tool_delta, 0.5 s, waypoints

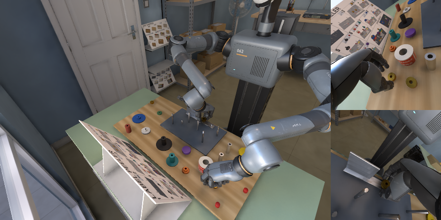R 164 616 653, 0 100 0, 78 0 62, 30, tips 15 24 123, 26 70 125, 6 71 124, -13 41 58. L 150 607 304, 0 100 1, 99 0 -12, 38, tips 17 -20 124, 26 -74 125, 6 -75 125, -13 -40 67. Base. Camera 662, -4 64 77, 100 6 0

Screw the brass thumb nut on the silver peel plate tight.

R498501499500500385491t502503501i499494500m500494501r500500509 L500500499500500500499t500500500i500500500m500501500r500500499 B500500500
